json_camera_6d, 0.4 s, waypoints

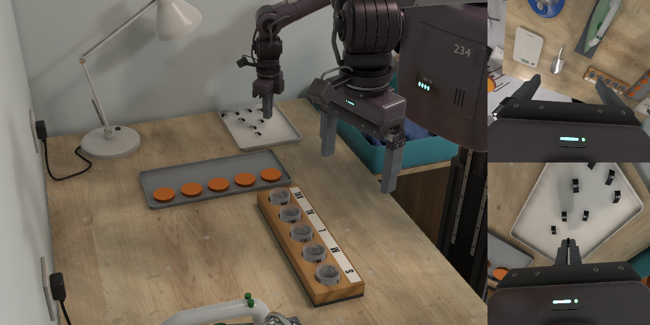R 70 -143 1933, 1 85 53, 45 -48 75, 4. L 161 3 935, 1 85 53, -59 -42 69, 110. Base. Camera 1774, -1 -84 -53
{"right": {"position": [0.070, -0.143, 1.933], "rotation": [-0.891, -0.234, 0.389, 0.454, -0.480, 0.750], "gripper": 0.004}, "left": {"position": [0.161, 0.003, 0.935], "rotation": [-0.806, 0.323, -0.496, -0.592, -0.424, 0.685], "gripper": 0.110}, "base": [0.000, 0.000, 0.000]}

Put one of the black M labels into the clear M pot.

{"right": {"position": [0.064, -0.119, 1.852], "rotation": [-0.908, -0.213, 0.361, 0.419, -0.490, 0.764], "gripper": 0.000}, "left": {"position": [0.161, 0.003, 0.935], "rotation": [-0.806, 0.324, -0.496, -0.592, -0.425, 0.685], "gripper": 0.110}, "base": [0.000, 0.000, 0.000]}
